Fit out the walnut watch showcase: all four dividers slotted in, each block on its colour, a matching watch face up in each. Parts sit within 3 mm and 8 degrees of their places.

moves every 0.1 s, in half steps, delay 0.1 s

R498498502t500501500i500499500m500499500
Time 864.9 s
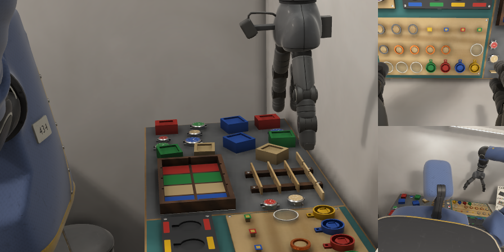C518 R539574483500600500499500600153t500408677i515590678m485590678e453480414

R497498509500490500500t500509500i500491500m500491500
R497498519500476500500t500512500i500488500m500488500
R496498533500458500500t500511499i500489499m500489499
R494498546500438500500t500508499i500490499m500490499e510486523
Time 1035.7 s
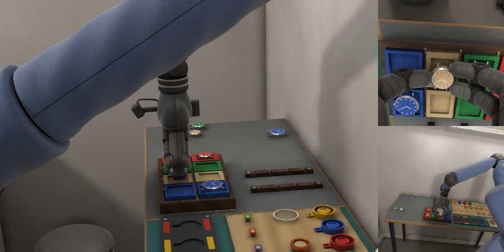C518 R489625552500600500493500600024t500476658i515522659m485523660e533504459

hold
hold
R498502498500494500500
R498508498500486500500
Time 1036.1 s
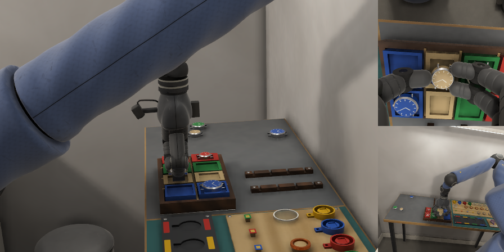C518 R489625552500600500493500600024t500476658i515522659m485523660e534504459

R498508498
R498504500
Rt500501500i500499500m500499500
Rt500499500i500501500m500501500
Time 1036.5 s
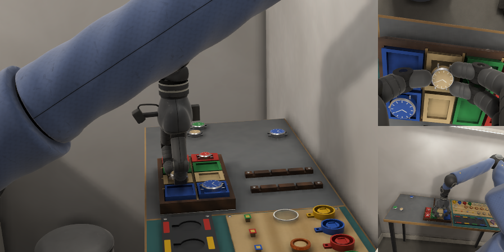C518 R489627552500600500487500599024t500476658i515522659m485523660e534505460

Rt500498500i500502500m500502500
Rt500497500i500503500m500503500
Ri500503500
Rt500498500
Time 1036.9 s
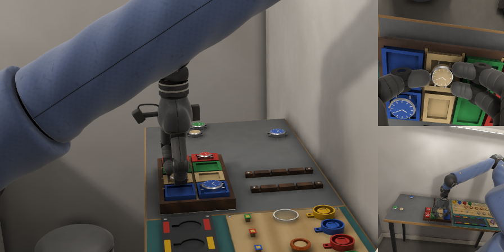C518 R489627552500600500487500599029t500474659i515524660m485525660e534505460

hold
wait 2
R498478502
R506460511t500497500i500504500m500504500
R528462544t500492500i500508500m500507500e488484514
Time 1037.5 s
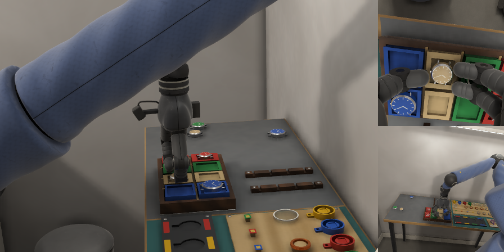C518 R490624552500600500487500599031t500472659i515526660m485526660e534504459

R554476578500502500500t500493500e491492542
R568488598500504498500e496504560
R570496599500506498500e496510568
R570498599502506498500e494512570
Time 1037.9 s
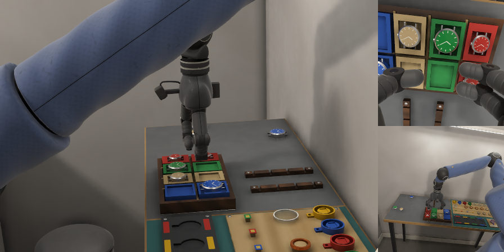C518 R502619569499600499489501599045t500465659i515533660m485533660e532502467

R570496599502504498500e490510573
R572498599502504498500e489514577
R572500601502504498500e485516580
R570498599502506498500e482518584
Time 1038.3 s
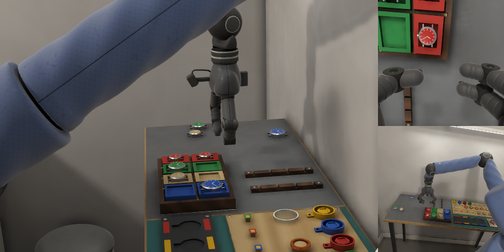C518 R518619591499600499493501600046t500465659i515533660m485533660e529504484

R570498599e479520587
R570498601504504497500e475524592
R570500601502506498500e470530597
R570504599501506496500e463536604
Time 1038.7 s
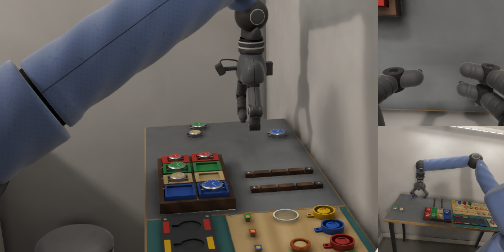C518 R534619613499600499496501600046t500465659i515533660m485533660e524508503

R567510596501504496500e460544606
R559526583e466556597
R546540567502504498500e474560582
R527544540
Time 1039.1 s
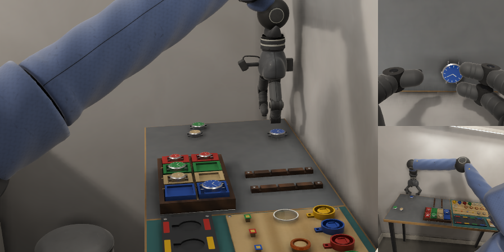C518 R549623632499600499499501600046t500465659i515533660m485533660e515516526

R511536516
R503520504
hold
R496498499502500498500
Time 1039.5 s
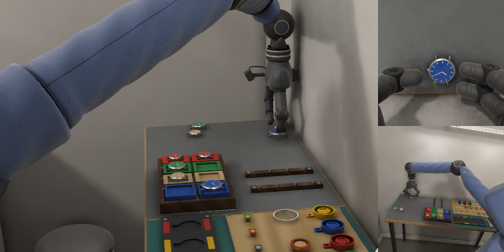C518 R552630636499600499501501600046t500465659i515533660m485533660e514523533

hold
hold
R498510502
R498520502
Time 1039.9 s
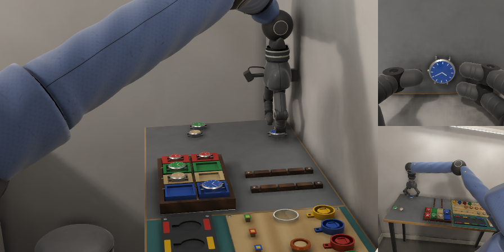C518 R551630636500600500501500600046t500465659i515533660m485533660e515523532

R498522500
R498514498t500503500i500497500m500497500
R496508499t500500501i500499500m500498499
R496504499t500502500i500498500m500497499
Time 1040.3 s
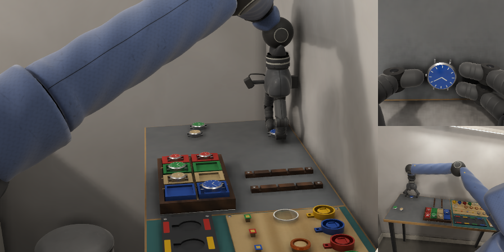C518 R552635636500600500501500600044t500466659i515532660m485532660e516526532

R498502500t500502500i500500501m500499500
Rt500504499i500499500m500498500
Rt500505498i500497499m500497499
Rt500504500i500496500m500496500
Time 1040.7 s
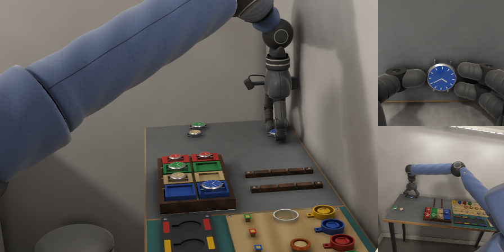C518 R552636636500600500501500600038t500469658i515531660m485529660e516526532

Rt500504500i500495500m500496500
Rt500498501i500496501m500501501
Rt500499500i500501500m500499500
Rt500501499i500499499m500498499
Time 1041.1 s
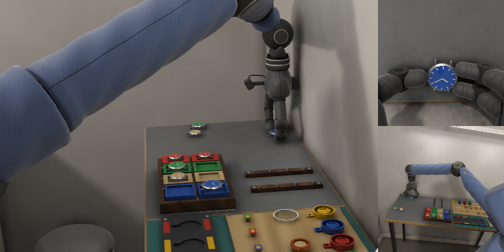C518 R552635636500600500501500600036t500470659i515528660m485528660e516526532

Rt500504498m500497499
Rt500503499m500498499
R496496499t500503500i500498500m500497500
hold
Rt500503499i500497499
R498496500t500504499m500497499
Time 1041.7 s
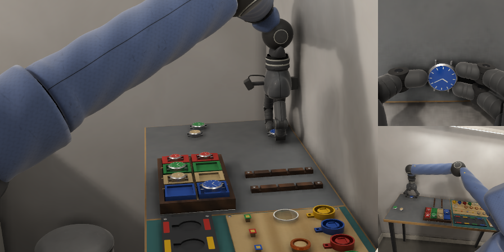C518 R551635636500600500501500600034t500471658i515528660m485527660e516526532

Ri500497499
hold
R498492500t500504498i500496499m500496499
R498472498
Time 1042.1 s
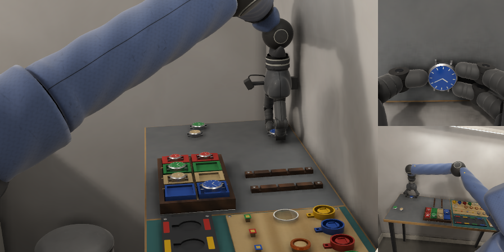C518 R551635636500600500501500600034t500471659i515528660m485527660e516526532

R495448495
R482426477e492456479
R467420451500498500500e504438451
R452440421t500505498
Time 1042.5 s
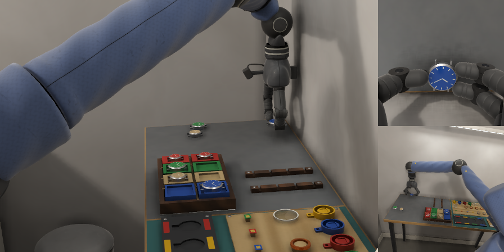C518 R550626634500600500501500600033t500471658i515527660m485527660e515520529

R438470401
R432490392498498502500e545472395
R431496392e537476400
R431498392498498502500e534484403
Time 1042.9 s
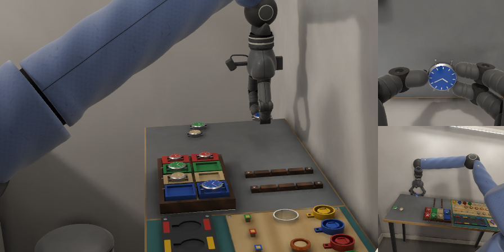C518 R538618614501600501499499600033t500472658i515527660m485527660e523508506

R430498390498498502500e530490405
R430498390498498502500e527494408
R430498390496498503500e523496411
R430498390496498503500e519498413
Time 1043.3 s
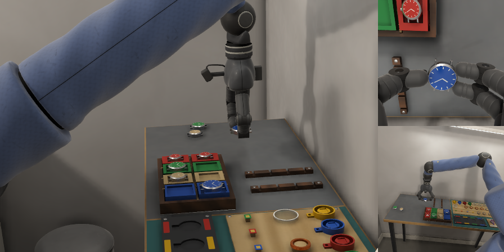C518 R523618591501600501497499600033t500472658i515527660m485527660e529504484

R430498390498498502500e515498414
R430500390498498502500e514500414
R431498392498496502500e512502417
R431500392e508504419
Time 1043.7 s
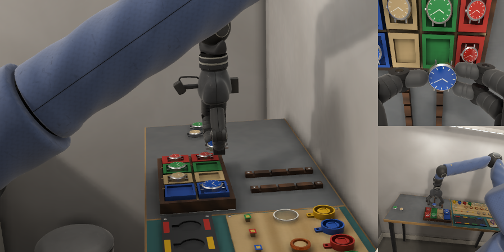C518 R508618567501600501496499600033t500472658i515527660m485527660e532502463

R431502392496498503500e505506422
R436508401e504510432
R447516418e507514446
R467526453
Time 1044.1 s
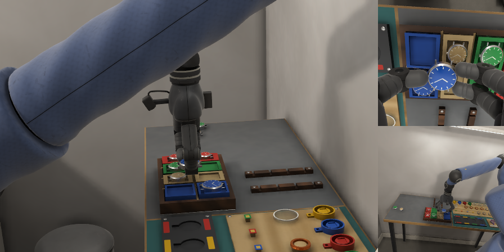C518 R494619544501600501494499600033t500472658i515527660m485527660e533503446

R487532484
R496522499
hold
hold
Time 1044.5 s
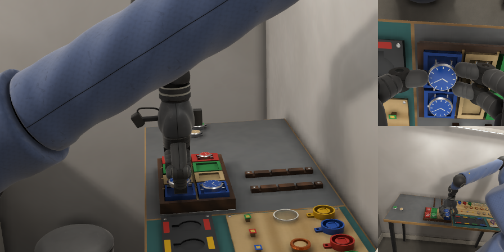C518 R490625537500600500494500600033t500472658i515527660m485527660e535506444

hold
R500504500500498500500
R502510500
R500508500
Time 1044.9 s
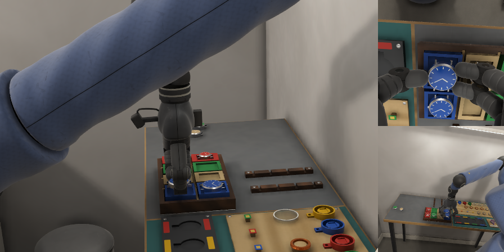C518 R490625537500600500493500600033t500472658i515527660m485527660e535506444

R498504500t500504498i500497499m500497499
Rt500501500i500499500m500499500
Rt500499500i500501500m500501500
Rt500498500i500502500m500502500
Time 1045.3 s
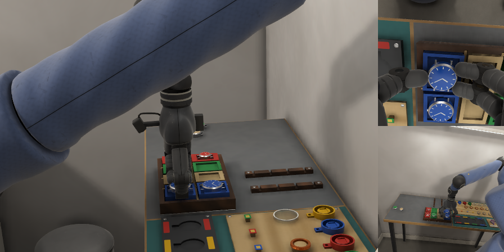C518 R491627537500600500493500600034t500471658i515528660m485527660e536507445

Rt500497500i500503500m500503500
Rm500503500
hold
Rm500502500
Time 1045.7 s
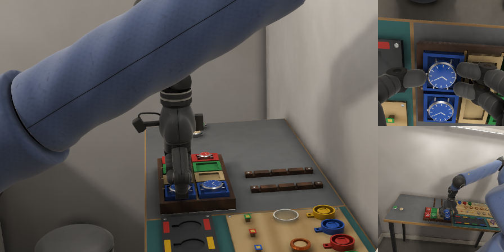C518 R491627537500600500493500600040t500468659i515530660m485530660e536507445

R498498500
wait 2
R497476505
R499458516m500501501e487478498
R502462557500496500500m500501500e486474539
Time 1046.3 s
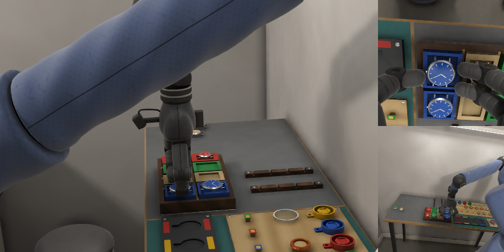C518 R491622539500600500493500600041t500467659i515531660m485531660e534505444

R505478599500494500500e488482585
R507490623500492498500e490492607
R508496627500492498500e489498610
R507496625502492500500e484500606
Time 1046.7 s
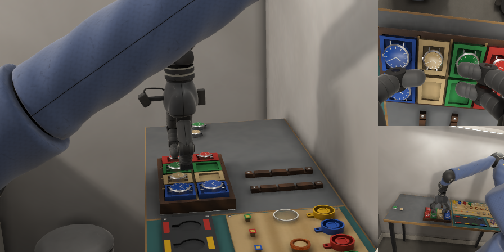C518 R493620563500600499488501599042t500468659i515531660m485532660e531501467

R507496625502492500500e481504603
R507498625502492500500e477506603
R508498627502492498500i500501500e473508604
R508498627504492497500e469510603
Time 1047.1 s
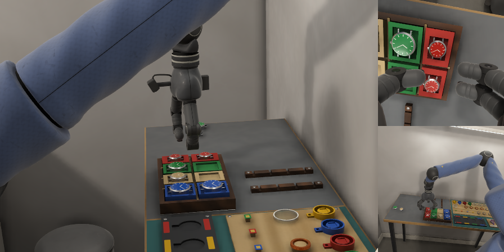C518 R495619587499600499482501598042t500468659i515531660m485532660e527501485

R508498627504492499500e465512600
R507498625502492500500e459514603
R508500627502492498500e453518604
R508498627504492497500e447518603
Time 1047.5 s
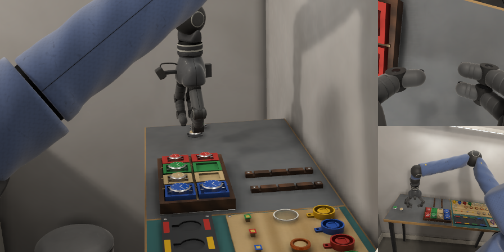C518 R497620615499600499476501597042t500468659i515532660m485532660e518503508

R508498627504492497500
R507502625504492497500
R507512623502492498500
R508526606502494498500
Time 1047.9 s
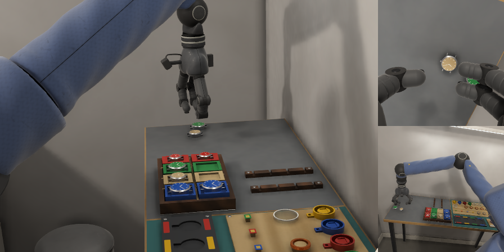C518 R500621645499600499470501595042t500468659i515532660m485532660e501510538

R505540584504496497500e453550577
R505542550e476542549
R501536520502498498500e494534525
R501520504e504520510
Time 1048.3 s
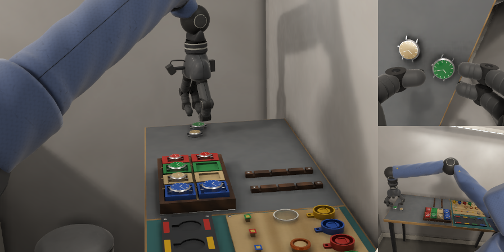C518 R501628658500600499468501595042t500468659i515532660m485532660e494517549

R498506500502500500500e504510501
hold
R498498498
R498496500
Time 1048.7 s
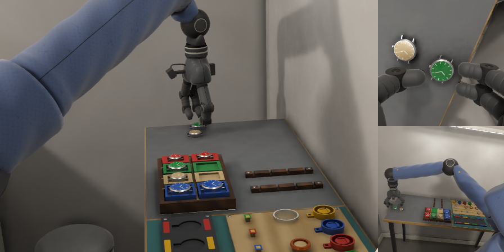C518 R501630658500600500468500595042t500468659i515532660m485532660e495518549

R498486500500498500500
R498476498500494500500t500496500i500503500m500503500
R496482499500480500500
R496496499500470500500t500497500
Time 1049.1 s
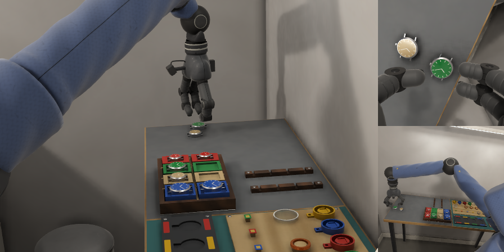C518 R501627658500600500464500593045t500466659i515533660m485533660e494517549

R496510499500478500500
R498518498500490500500
hold
hold
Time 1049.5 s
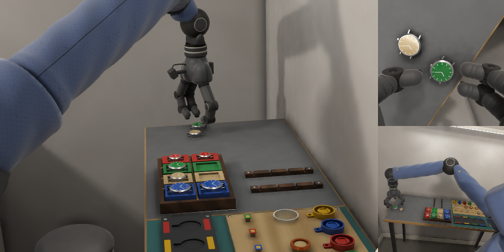C518 R501630658500600500451500587048t500464659i515535660m485535660e494517549

hold
hold
R498510500
R498522500
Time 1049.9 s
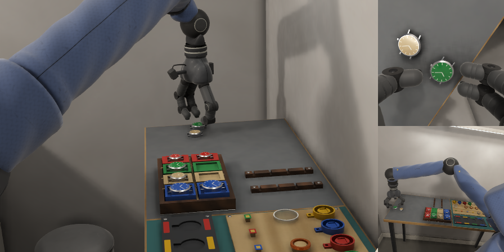C518 R501630658500600500451500587048t500464659i515535660m485535660e494517549

R498522500
R498516498t500504500i500496500m500496500
R498508498t500510500i500495500m500495500
R498504500t500509500i500495500m500495500
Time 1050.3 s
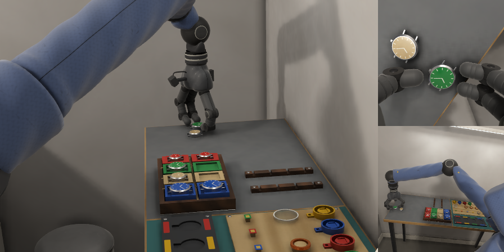C518 R501635658500600500451500587045t500466659i515533660m485533660e495520550

Rt500505500i500495500m500495500
Rt500498500i500499500m500495500
Rm500500499
Rt500500499i500498499m500500499
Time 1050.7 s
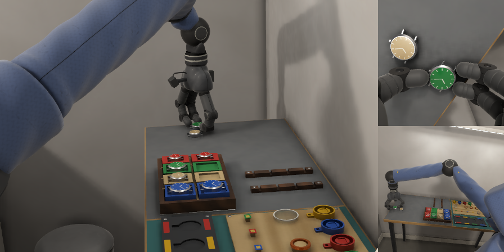C518 R501635658500600500451500587035t500471659i515530660m485527660e495520550

Rt500503498i500497499m500499499
Rt500504498i500496499
R500498498t500504499i500496499m500497500
R509498494i500496499
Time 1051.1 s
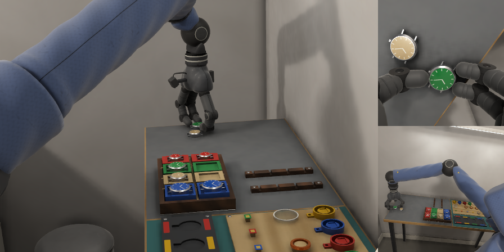C518 R501636658500600500451500587033t500473657i515529660m485527659e495520550

R519498493i500496499e502500498
R527498489
R529498489500500498500
R525498492i500498500
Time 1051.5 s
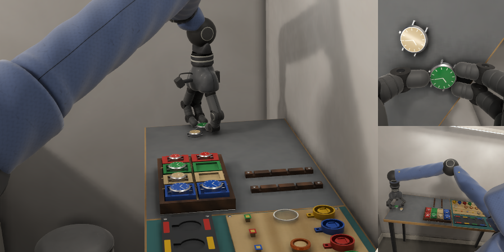C518 R505636656500600500451500587031t500473658i515527659m485526659e496519548

R517498493
R508498497t500501500i500499500
Rt500499500i500501500m500501500
R498498500t500497500i500502500m500502500
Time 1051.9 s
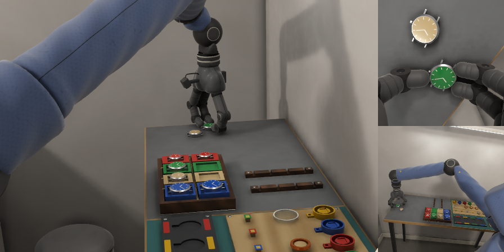C518 R509636655500600500451500587031t500473658i515527659m485526659e498519547

Rt500496500i500504500m500504500
Rt500495500i500505500m500505500
Rt500494500i500507501m500507500
Ri500506502m500507501
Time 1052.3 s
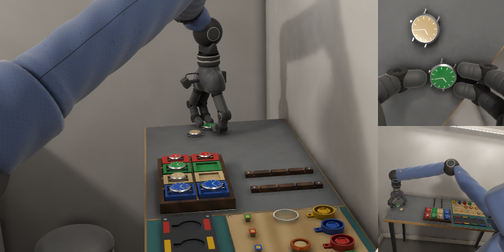C518 R509636655500600500451500587040t500469658i515531659m485530659e498519547

Rt500497501i500506502
Ri500505502m500502501
hold
Ri500504502
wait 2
R498478500i500503502m500499500
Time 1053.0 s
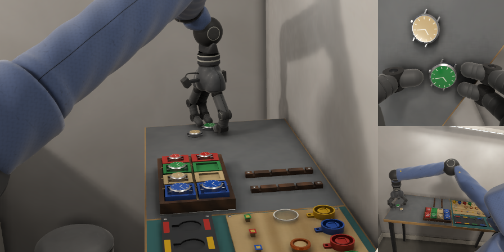C518 R509635655500600500451500587048t500465659i515536660m485535660e498519547

R496458501500504500500t500503500i500498501m500497500
R494458499500526500500t500501500i500496499m500498500
R493476497500548500500t500502499i500494497m500498499
R496500499500544500500i500499500m500499500
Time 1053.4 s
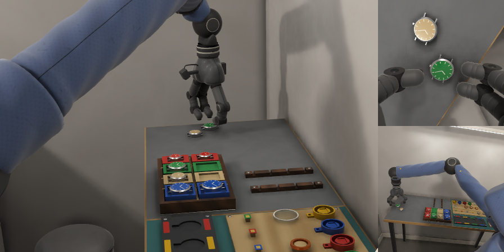C518 R509629655500600500459500591046t500466659i515535661m485533660e497517546

R496514501498528500500t500501500i500498500m500499500
R496510501498512500500
R496500499500504498500
R498496498
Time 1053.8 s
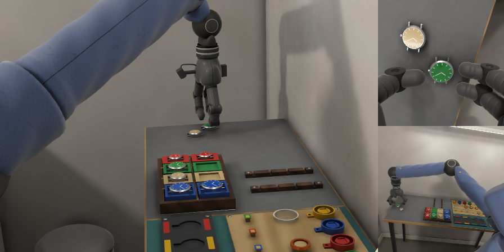C518 R508630655500600500481500598043t500467658i515532661m485532660e499520546

hold
R498502500e493502507
R498512500
R498518500
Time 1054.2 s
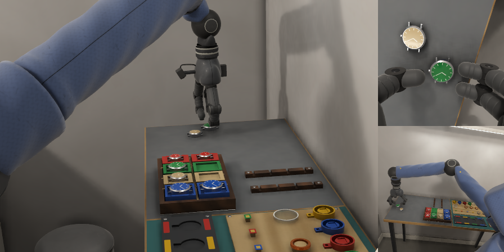C518 R508631655500600500482500598042t500467659i515532661m485532660e499520546

R498520498
R498516498t500503500i500496499m500496500
R496510499t500502500i500498499m500499500
R496504501t500503500i500497500m500497500
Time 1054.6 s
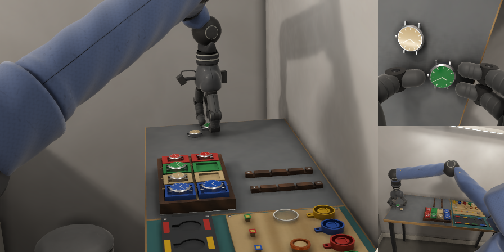C518 R508635655500600500481500598041t500468659i515531660m485531660e500522547

Rt500501500i500499500m500499500
Rt500503499i500498500m500498500
Rt500504498i500496499m500497499
R498500498t500504498m500496499
Rt500503499i500497499
